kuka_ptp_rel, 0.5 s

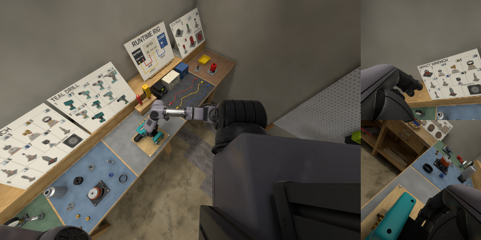R joints -6 33 98 63 -70 -62, 399 -364 910, 3 -2 -100, 50 87 -1, 33, tips 16 22 124, 23 71 125, 5 71 125, -12 43 56, -28 40 51. L joints 83 -23 67 162 115 -170, 621 -50 1498, 0 0 -100, -100 0 0, 96, tips 15 12 123, 26 -105 124, 5 -106 125, -16 -106 122, -40 -102 103. Torso joints 789. Base. Head -83 62. Camera 168 -63 1723, 6 -46 -89, -99 -12 0

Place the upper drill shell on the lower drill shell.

R: PTP_REL {A1 0.65, A2 -1.28, A3 -2.44, A4 -0.52, A5 0.42, A6 -2.03}
R: GRIP(18.8)
